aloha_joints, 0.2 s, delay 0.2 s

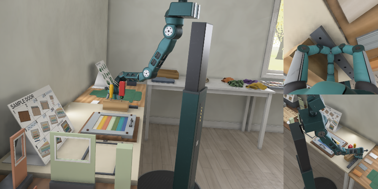R joints 10 22 61 41 -68 110, 529 -2 815, -2 8 -100, -64 -77 -4, 5, tips 0 -10 136, 10 6 135, -9 5 136. Torso joints 778. Base. Camera -495 1590 1379, 43 -87 -24, -89 -45 7
[0.178, 0.385, 1.063, 0.721, -1.184, 1.922, 0.03, 0.000, -0.010, 0.136, 0.010, 0.006, 0.135, -0.009, 0.005, 0.136, 0.778, 0.000, 0.000, 0.000]

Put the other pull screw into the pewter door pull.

[0.180, 0.375, 1.118, 0.710, -1.222, 1.953, 0.00, 0.000, -0.008, 0.135, 0.007, 0.004, 0.133, -0.005, 0.003, 0.134, 0.778, 0.000, 0.000, 0.000]
